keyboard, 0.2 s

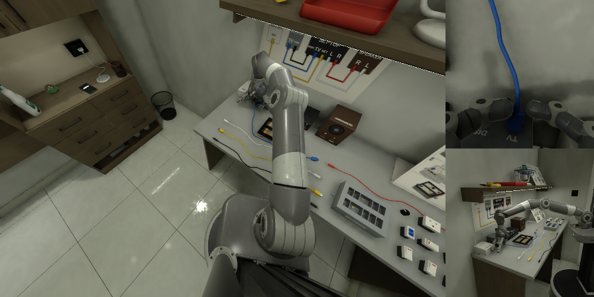R 224 705 760, 10 99 -6, -81 12 57, 15, tips 0 -20 158, 30 123 159, 0 18 160, -30 122 159. Base. Camera 741, 0 86 51, 100 0 0

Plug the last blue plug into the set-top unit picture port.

> d1 r1 z2
